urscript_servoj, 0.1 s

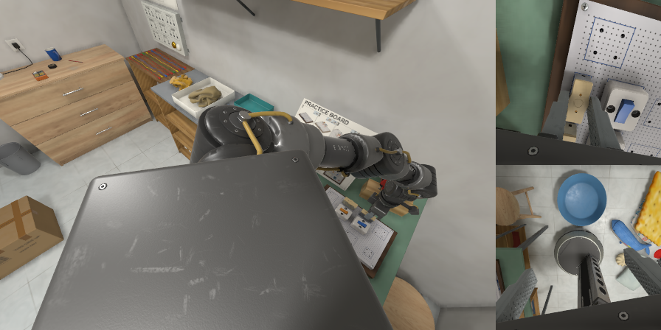R joints 167 61 -135 140 -83 40 -162, 306 -402 545, 0 0 -100, -64 -76 0, 110. L joints 69 12 -118 30 -55 16 -118, 622 302 72, 0 0 -100, -82 -57 0, 24. Torso joints 934. Base. Head 80 52. Camera 58 72 823, 11 60 -79, 98 -17 0
servoj([2.9070, 1.0572, -2.3599, 2.4458, -1.4539, 0.6961, -2.8316]) # right
rq_move(0) # right
servoj([1.2066, 0.2141, -2.0571, 0.5150, -0.9628, 0.2707, -2.0587]) # left
rq_move(199) # left
set_torso([0.934])
set_base([0.000, 0.000, 0.0000])
set_head([1.3950, 0.9105])

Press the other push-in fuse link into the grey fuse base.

servoj([2.8875, 1.0408, -2.3593, 2.4283, -1.4436, 0.6904, -2.8343]) # right
servoj([1.1787, 0.1647, -2.1128, 0.4036, -0.9404, 0.3492, -2.0743]) # left
rq_move(255) # left
set_torso([0.933])
